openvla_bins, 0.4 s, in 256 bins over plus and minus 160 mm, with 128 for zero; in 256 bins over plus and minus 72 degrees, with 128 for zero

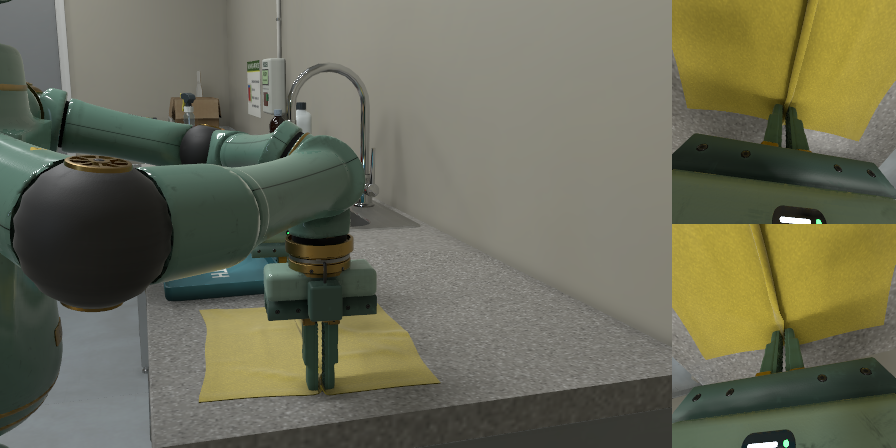R -17 161 709, 0 98 21, 98 -4 17, 6. L -63 111 942, 0 98 21, -98 4 -18, 7. Base. Camera 1231, 0 -98 -21

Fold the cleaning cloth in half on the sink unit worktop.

128 123 127 128 128 128 16 128 123 127 128 128 128 15 128 128 128
